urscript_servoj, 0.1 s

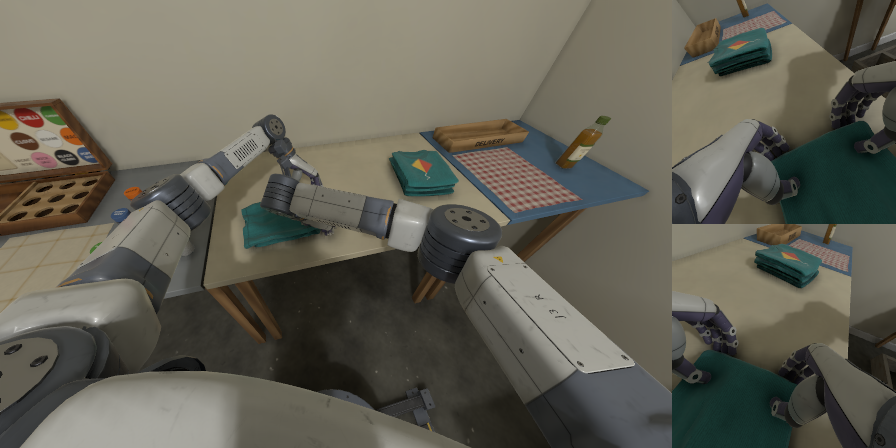R joints 77 -18 -91 67 46 -99 151, 535 202 26, 23 34 -91, 53 -83 -18, 34, tips 15 25 123, 21 73 125, 4 75 125, -12 72 121, -28 75 109. L joints 70 35 -61 51 97 -86 -39, 631 264 25, -38 -3 -93, -52 83 19, 41, tips 15 -19 124, 21 -75 126, 4 -75 125, -12 -74 122, -27 -76 109. Torso joints 603. Base. Camera 125 21 512, 64 18 -74, 27 -96 0
servoj([1.3477, -0.3129, -1.5909, 1.1748, 0.8065, -1.7277, 2.6275]) # right
rq_move(164) # right
set_thumb([0.015, 0.025, 0.123]) # right
set_index([0.021, 0.073, 0.125]) # right
set_middle([0.004, 0.075, 0.125]) # right
set_ring([-0.012, 0.072, 0.121]) # right
set_little([-0.028, 0.075, 0.109]) # right
servoj([1.2206, 0.6136, -1.0561, 0.8827, 1.6980, -1.4997, -0.6879]) # left
rq_move(146) # left
set_thumb([0.015, -0.019, 0.124]) # left
set_index([0.021, -0.075, 0.126]) # left
set_middle([0.004, -0.075, 0.125]) # left
set_ring([-0.012, -0.074, 0.122]) # left
set_little([-0.027, -0.076, 0.109]) # left
set_torso([0.603])
set_base([0.000, 0.000, 0.0000])

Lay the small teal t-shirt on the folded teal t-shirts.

servoj([1.3510, -0.3306, -1.5984, 1.1462, 0.8093, -1.7385, 2.6095]) # right
rq_move(220) # right
set_thumb([0.017, 0.038, 0.120]) # right
set_index([0.021, 0.064, 0.123]) # right
set_middle([0.004, 0.069, 0.124]) # right
set_ring([-0.012, 0.069, 0.121]) # right
set_little([-0.028, 0.071, 0.109]) # right
servoj([1.2041, 0.6276, -1.0400, 0.9021, 1.7104, -1.4802, -0.6991]) # left
rq_move(197) # left
set_thumb([0.016, -0.034, 0.122]) # left
set_index([0.021, -0.067, 0.124]) # left
set_middle([0.004, -0.071, 0.124]) # left
set_ring([-0.012, -0.070, 0.122]) # left
set_little([-0.027, -0.072, 0.109]) # left
set_base([0.000, 0.000, -0.0001])
